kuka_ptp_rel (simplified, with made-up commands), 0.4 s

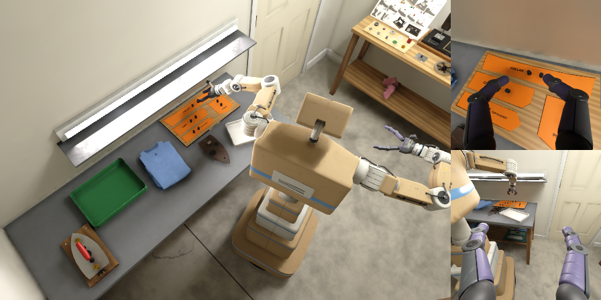R joints 36 72 -28 94 -58 59 132, 368 -283 332, 9 98 -17, 99 -10 -4, 126, tips 0 -74 146, 0 74 147. L joints 84 2 112 94 20 -3 1, 275 730 153, -11 75 -65, 99 7 -9, 59, tips 0 38 146, 0 -38 147. Torso joints 539. Base. Camera -787 -49 1684, 45 26 -86, 49 -87 0

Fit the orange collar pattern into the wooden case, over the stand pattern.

L: PTP_REL {A1 0.44, A2 0.03, A3 -0.14, A4 0.20, A5 0.49, A6 -0.05, A7 -0.26}
L: GRIP(59.6)
